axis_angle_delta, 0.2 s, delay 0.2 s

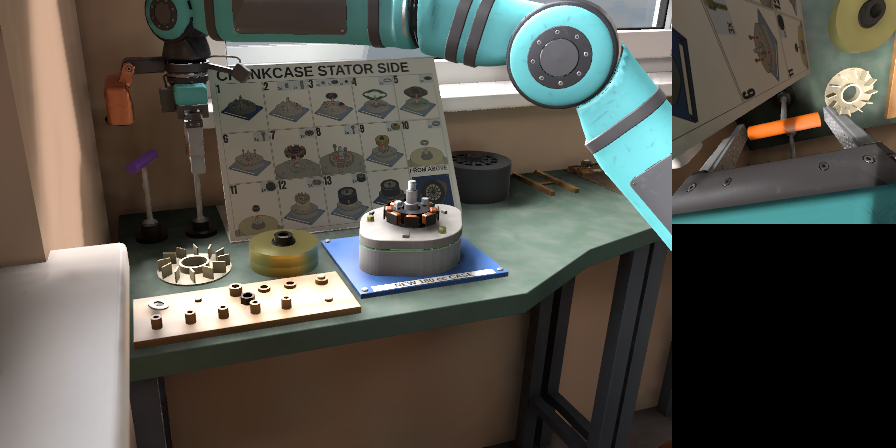R 982 -244 134, 0 0 -100, -42 91 0, 106. Base. Camera 611 691 396, 14 -92 -36, -99 -14 -1

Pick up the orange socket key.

position: 0.0 0.0 0.0; gripper: 6.4
base: 0.0 0.0 0.0
